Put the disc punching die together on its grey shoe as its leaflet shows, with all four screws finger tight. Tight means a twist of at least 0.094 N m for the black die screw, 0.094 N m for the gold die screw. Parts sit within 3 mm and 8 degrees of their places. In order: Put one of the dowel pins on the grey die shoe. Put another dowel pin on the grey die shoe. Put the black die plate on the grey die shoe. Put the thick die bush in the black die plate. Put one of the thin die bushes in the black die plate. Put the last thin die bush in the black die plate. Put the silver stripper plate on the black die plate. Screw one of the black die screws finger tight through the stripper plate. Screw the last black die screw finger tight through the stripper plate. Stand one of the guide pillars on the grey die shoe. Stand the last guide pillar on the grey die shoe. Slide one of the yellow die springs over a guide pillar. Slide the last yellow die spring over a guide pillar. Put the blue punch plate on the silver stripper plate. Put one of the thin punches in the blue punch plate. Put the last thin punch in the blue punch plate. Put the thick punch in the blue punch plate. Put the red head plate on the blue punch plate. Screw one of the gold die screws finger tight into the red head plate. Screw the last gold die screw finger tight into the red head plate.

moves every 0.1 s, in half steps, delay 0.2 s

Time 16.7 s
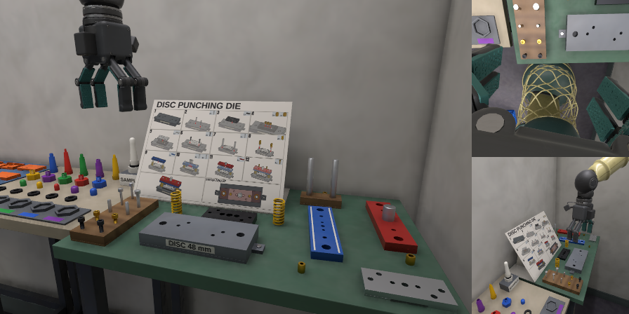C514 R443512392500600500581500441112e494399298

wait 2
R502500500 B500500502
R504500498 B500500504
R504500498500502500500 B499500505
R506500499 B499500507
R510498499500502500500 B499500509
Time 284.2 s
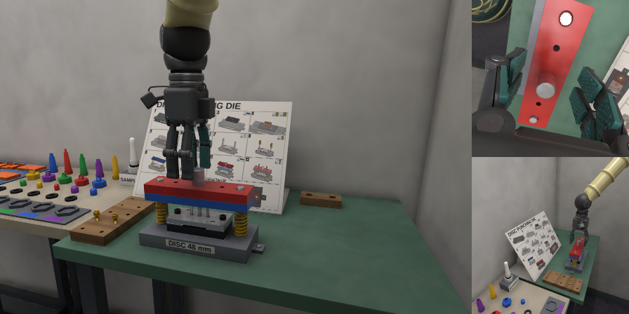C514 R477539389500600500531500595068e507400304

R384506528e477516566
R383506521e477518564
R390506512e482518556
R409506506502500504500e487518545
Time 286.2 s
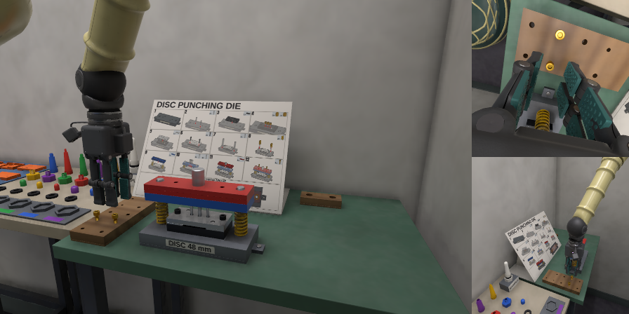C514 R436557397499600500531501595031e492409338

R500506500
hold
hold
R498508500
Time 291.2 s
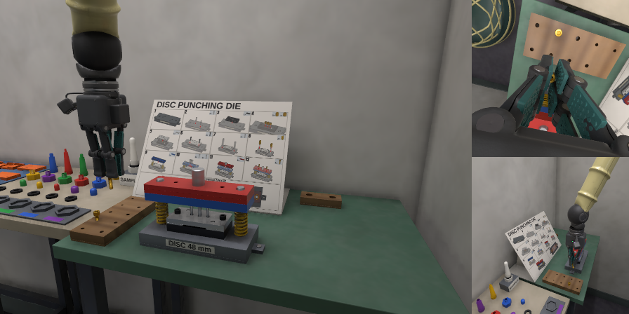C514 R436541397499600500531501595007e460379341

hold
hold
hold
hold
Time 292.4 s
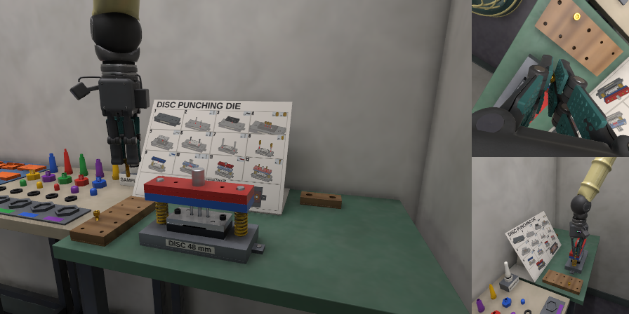C514 R448534394498600500489500599007e480376336

R566474485502432500500
R566476485500432498500
R566476485500432498500
R564474485500432500500
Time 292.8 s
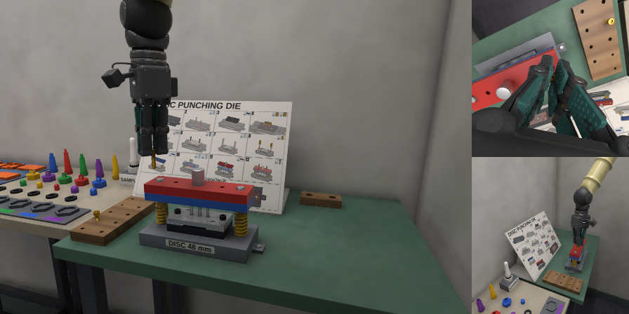C514 R463529390497600500441499581007e506380324

R566474485500432500500
R566476485500432498500
R562480485500432498500
R560484486498432498500
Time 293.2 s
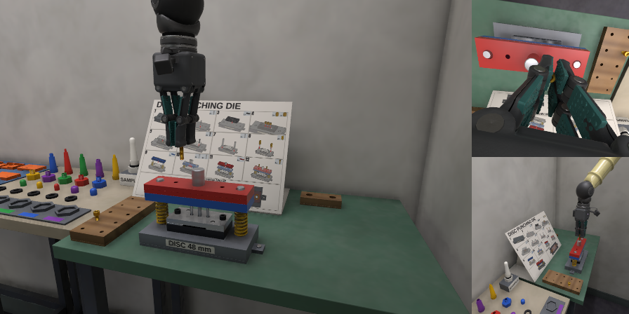C514 R477524387497600499409498541007e529389310

R551498490498440498500
R541514490498450498500
R529534495500470498500
R516548498e519528514
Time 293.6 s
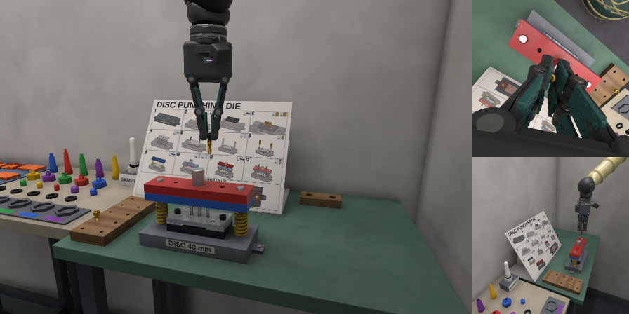C514 R490521384498600498400498493007e545400298

R506548499e510520521
R502538498e502510518
R498522498
R498510500
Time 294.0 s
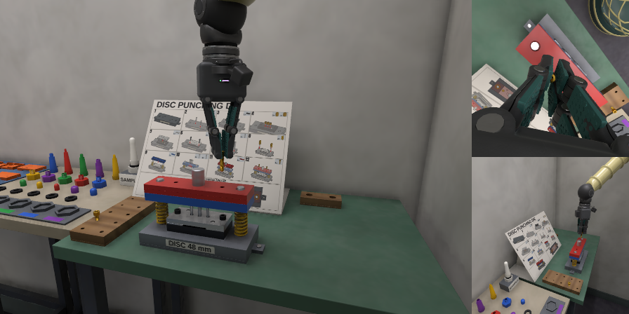C514 R494531383499600498402499479007e549407301

hold
hold
hold
hold
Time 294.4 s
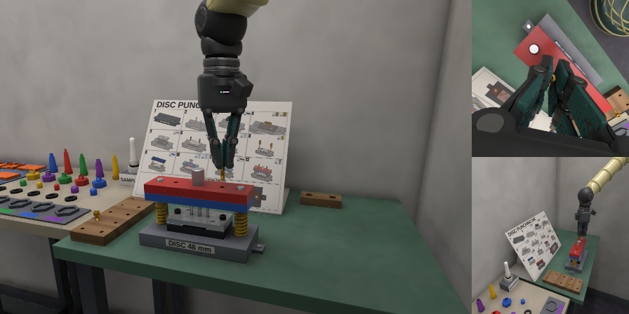C514 R494534383499600498402499480007e549407301

R498500500
R498504500498500500500
R498508500496500500500
R498508502
R498508502
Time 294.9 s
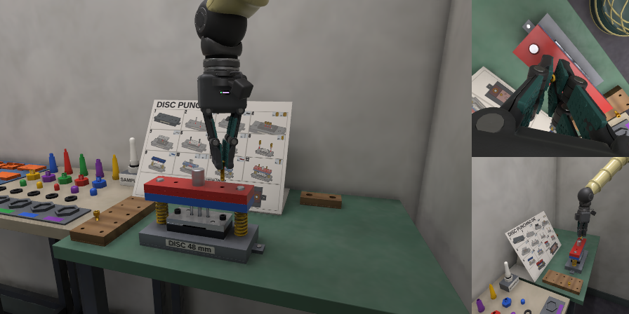C514 R494534383499600497402499480007e549407302

R498510500
R498510498
R498510500
R500510500
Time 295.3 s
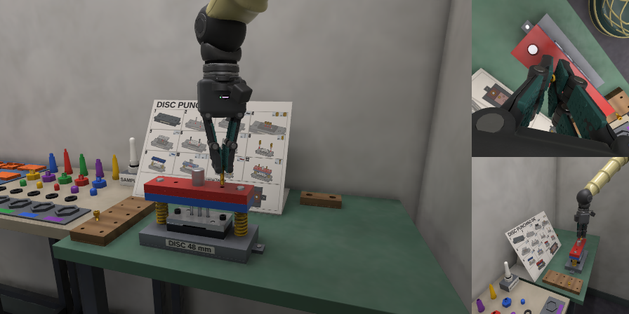C514 R494536383499600496402499480007e548407304

R500510500
R498510500
R498510500
R498510500
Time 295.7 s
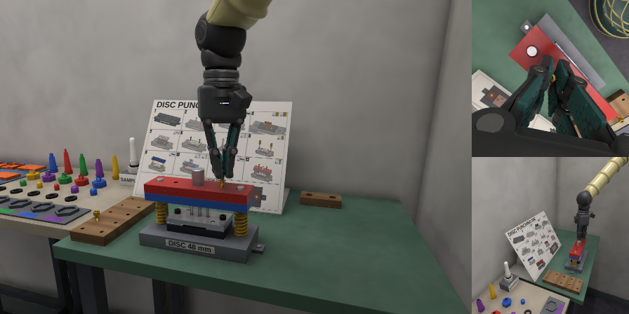C514 R494539383499600496402499480007e548408306

R500510500
R500510500
R500510500
R498510500
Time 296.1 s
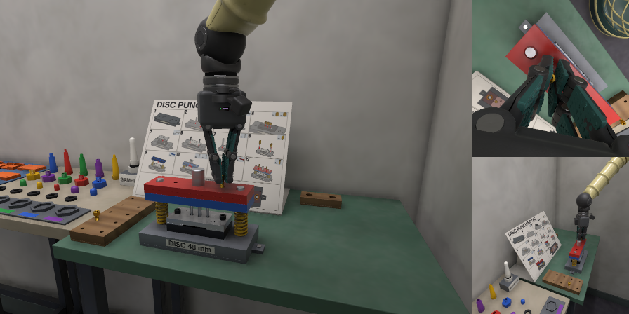C514 R494541383499600496402499480007e548408308

R498508500
R498506500
R498500500
hold
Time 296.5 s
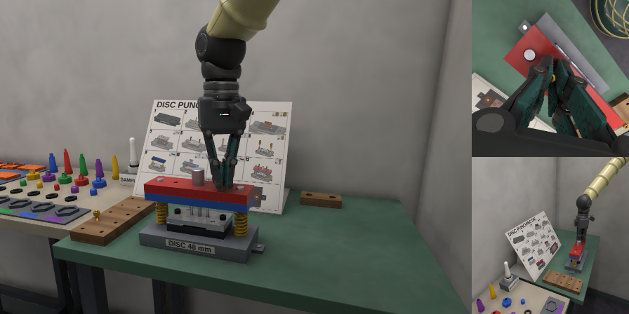C514 R494543383500600496402499480007e548409309

hold
hold
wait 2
R498500500500524500500
R498500500500552500500
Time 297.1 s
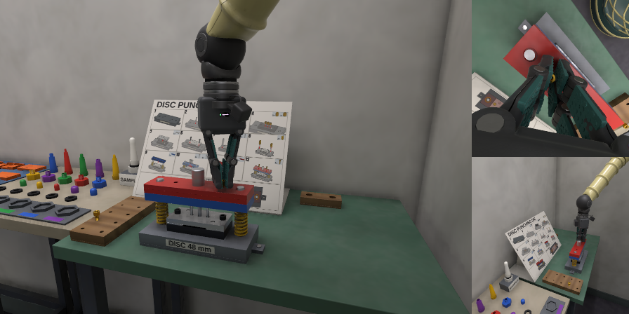C514 R494543383500600496402499480007e548409309

R498500500500578500500
R498500500500598500500e458458514
R498500500500610498500
R498502500498616498500e435446525
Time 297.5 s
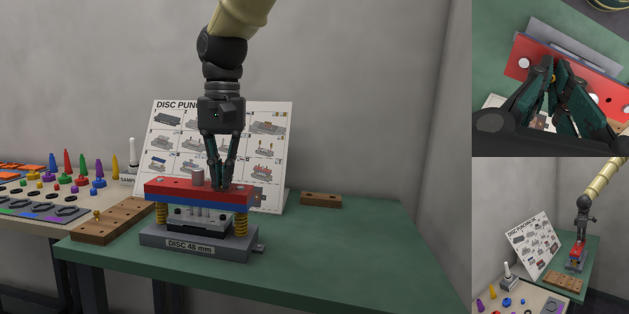C514 R494543383498600497403499524007e544404310

R496502498498616498500
R496502498498616498500
R498502498498616498500
R498504498496616496500
